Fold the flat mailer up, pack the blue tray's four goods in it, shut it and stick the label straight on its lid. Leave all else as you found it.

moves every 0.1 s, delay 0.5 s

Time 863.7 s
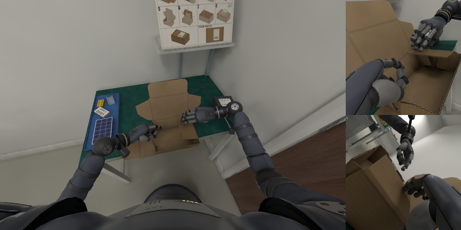C552 R525631339446580526417455467086t515496624i521597625m504598625r488598621l473595607e590621266 L478632315559580505462534414000t532422594i529390621m506460564r490462558l478463555e406623223 E500552

L499499504495493483500e517505490
Ri500498501 L499499504494494483500e517504492
L498499505494495483500
L498499505494495483500
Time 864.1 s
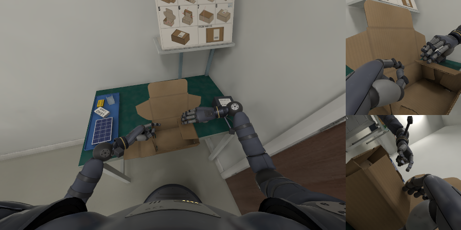C552 R525631339446580526417455467086t515496624i521597625m504598625r488598621l473595607e590621266 L478630317578562509481537409000t532422594i529390621m506460564r490462558l478463555e409623217 E500552

L498500504493495483500
L498499503493495483500
L499498503493496483500
L499498504493496483500
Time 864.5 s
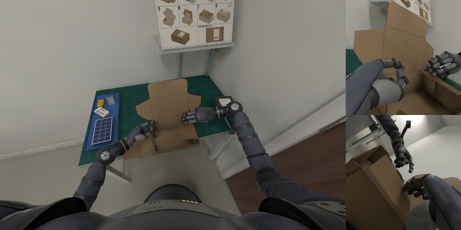C552 R525631339446580526417455467086t515496624i521597625m504598625r488598621l473595607e590621266 L478629319590542514500532405000t532422594i529390621m506460564r490462558l478463555e416625213 E500552

Ri500499500 L499499503495497487500e508502498
L499500501498498494500
hold
Ri500499500
